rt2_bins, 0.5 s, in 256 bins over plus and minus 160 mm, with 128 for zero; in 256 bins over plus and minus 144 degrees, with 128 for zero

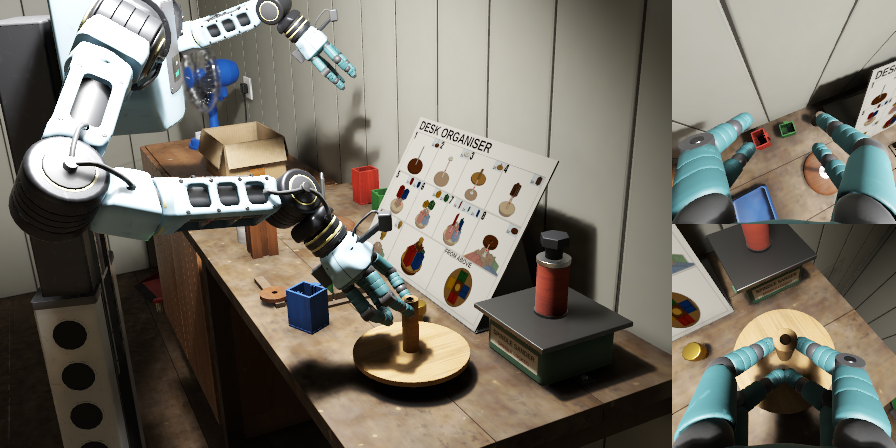R 414 -371 101, 62 -16 -77, -25 -97 0, 17, tips 19 -15 131, 19 18 131, -19 6 127, -19 -6 127. L 470 358 330, 67 -11 -73, -15 -99 0, 65, tips 19 41 131, 19 -41 131, -19 -41 131, -19 41 131. Base. Camera 219 -1254 567, 12 93 -34, 99 -15 -5

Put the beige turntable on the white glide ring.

0 137 214 177 128 128 138 249 128 128 129 128 128 128 128 128 128 128 128 128 128 128 128 128 128 128 105 128 128 128 128 128 128 128 128 128 128 128 128 128 128 128
